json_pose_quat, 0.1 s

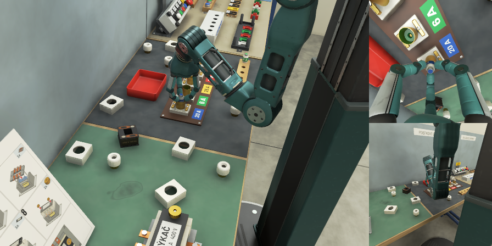R 285 -217 66, 0 0 -100, -11 99 0, 22, tips 0 -20 152, 16 9 152, -17 10 152. Base. Camera 423 771 749, -12 -77 -62, -99 10 8
{"arm": {"position": [0.285, -0.217, 0.066], "rotation": [0.001, -0.055, 0.998, 0.001], "gripper": 0.022, "thumb": [0.000, -0.020, 0.152], "index": [0.016, 0.009, 0.152], "middle": [-0.017, 0.010, 0.152]}, "base": [0.000, 0.000, 0.000]}

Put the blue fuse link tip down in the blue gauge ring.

{"arm": {"position": [0.283, -0.218, 0.081], "rotation": [0.001, -0.050, 0.999, 0.001], "gripper": 0.032, "thumb": [0.000, -0.025, 0.152], "index": [0.021, 0.012, 0.152], "middle": [-0.021, 0.012, 0.152]}}
